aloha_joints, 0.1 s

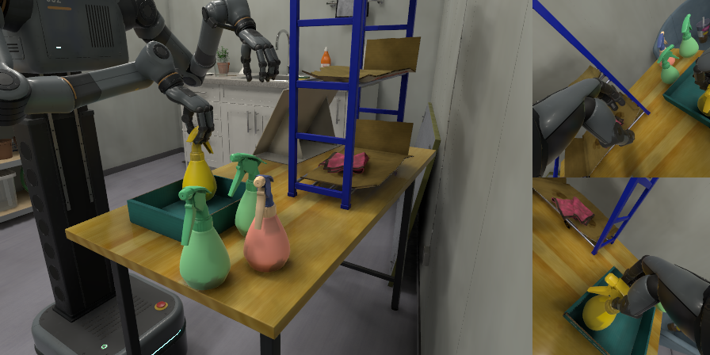R joints 43 24 -76 117 11 -90 81, 432 91 184, -1 2 -100, 98 20 -1, 11, tips 17 31 123, 25 58 125, 6 57 124, -13 55 121. L joints -3 47 9 140 49 -86 17, 472 300 325, 5 -2 -100, -96 26 -6, 52, tips 17 -13 123, 27 -81 124, 6 -81 124, -16 -81 121. Torso joints 723. Base. Camera 1118 -610 413, -53 78 -34, 83 56 -1
[-0.053, 0.815, 0.162, 2.440, 0.852, -1.503, 0.290, 0.54, 0.017, -0.013, 0.123, 0.027, -0.081, 0.124, 0.006, -0.081, 0.124, -0.016, -0.081, 0.121, 0.747, 0.426, -1.320, 2.042, 0.186, -1.572, 1.413, 0.11, 0.017, 0.031, 0.123, 0.025, 0.058, 0.125, 0.006, 0.057, 0.124, -0.013, 0.055, 0.121, 0.723, 0.000, 0.000, 0.000]

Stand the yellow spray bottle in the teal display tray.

[-0.055, 0.815, 0.162, 2.441, 0.852, -1.503, 0.289, 0.54, 0.017, -0.013, 0.123, 0.026, -0.080, 0.124, 0.006, -0.081, 0.124, -0.015, -0.081, 0.121, 0.738, 0.429, -1.331, 2.029, 0.173, -1.550, 1.412, 0.00, 0.021, 0.064, 0.108, 0.023, 0.037, 0.116, 0.006, 0.048, 0.120, -0.013, 0.050, 0.119, 0.723, 0.000, 0.000, 0.000]
